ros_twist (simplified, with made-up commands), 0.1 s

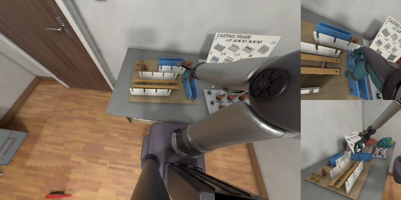R 465 -2 127, 3 15 -99, 96 -26 -1, 43, tips 15 18 125, 24 76 125, 6 76 126, -10 40 66, -21 39 59. Base. Camera 3 162 671, 44 6 -90, 14 -99 0

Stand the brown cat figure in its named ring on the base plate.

twist: {linear: {x: 0.067, y: 0.142, z: -0.002}, angular: {x: -0.06, y: 0.01, z: -0.17}}
gripper: {position: 0.044}
thumb: {thumb_x: 0.000, thumb_y: 0.000, thumb_z: 0.000}
index: {index_x: 0.000, index_y: 0.000, index_z: 0.000}
middle: {middle_x: 0.000, middle_y: 0.000, middle_z: 0.000}
ring: {ring_x: 0.000, ring_y: 0.000, ring_z: 0.000}
little: {little_x: 0.000, little_y: 0.000, little_z: 0.000}
cmd_vel: {linear: {x: 0.000, y: 0.000}, angular: {z: 0.00}}
